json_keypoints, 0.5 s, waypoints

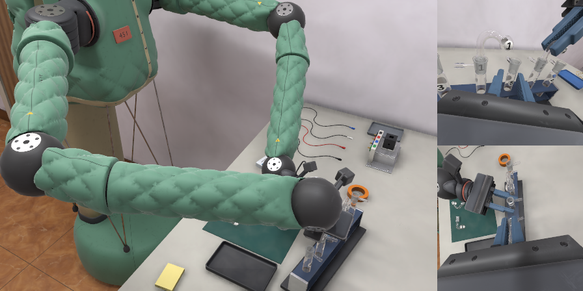R 922 -406 166, 5 59 -80, 100 -9 -1, 8. L 935 -345 95, 83 -53 -17, -54 -84 -1, 28. Camera 987 -1033 804, -36 73 -59, 90 44 -1
{"right": {"points": [916.7, -477.7, 262.5, 908.3, -405.1, 166.3, 936.4, -407.6, 166.1]}, "left": {"points": [836.0, -280.6, 115.8, 922.2, -364.8, 94.5, 948.3, -324.5, 95.1]}}

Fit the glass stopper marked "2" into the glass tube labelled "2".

{"right": {"points": [917.0, -477.4, 258.1, 899.5, -403.8, 162.1, 945.6, -407.9, 161.7]}, "left": {"points": [836.0, -280.7, 115.5, 922.2, -365.0, 94.2, 948.4, -324.6, 94.7]}}
